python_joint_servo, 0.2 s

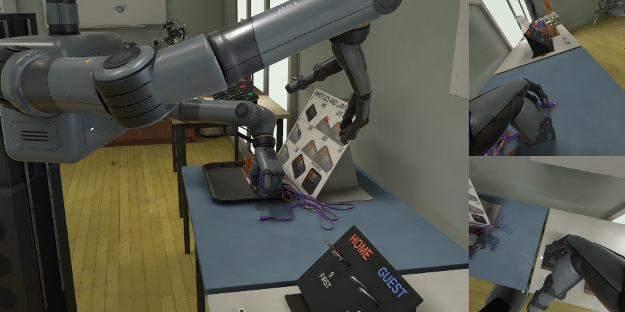R joints 80 49 -44 57 -88 107 -152, 589 -137 385, -62 24 -75, 78 15 -61, 96, tips 17 -13 122, 29 106 123, 6 107 125, -18 107 121. L joints -5 57 -9 119 81 -67 -23, 430 260 52, -21 -13 -97, -63 78 4, 9, tips 17 -29 108, 26 -65 109, 6 -44 75, -13 -40 67. Torso joints 657. Base. Camera 597 -975 558, -18 94 -30, 98 18 -1
right.servo_j([1.388, 0.857, -0.763, 0.997, -1.541, 1.867, -2.649])
right.gripper.move(0.096)
right.move_thumb(0.017, -0.013, 0.122)
right.move_index(0.029, 0.106, 0.123)
right.move_middle(0.006, 0.107, 0.125)
right.move_ring(-0.018, 0.107, 0.121)
left.servo_j([-0.088, 1.000, -0.156, 2.083, 1.416, -1.178, -0.399])
left.gripper.move(0.009)
left.move_thumb(0.017, -0.029, 0.108)
left.move_index(0.026, -0.065, 0.109)
left.move_middle(0.006, -0.044, 0.075)
left.move_ring(-0.013, -0.040, 0.067)
torso.move(0.657)
base.move(0.000, 0.000, 0.000)

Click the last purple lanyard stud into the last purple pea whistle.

right.servo_j([1.387, 0.858, -0.762, 1.001, -1.539, 1.868, -2.647])
right.move_index(0.029, 0.106, 0.124)
left.servo_j([0.078, 0.942, -0.259, 1.917, 1.531, -1.297, -0.373])
left.move_thumb(0.018, -0.028, 0.108)
left.move_middle(0.006, -0.044, 0.074)
left.move_ring(-0.013, -0.040, 0.066)
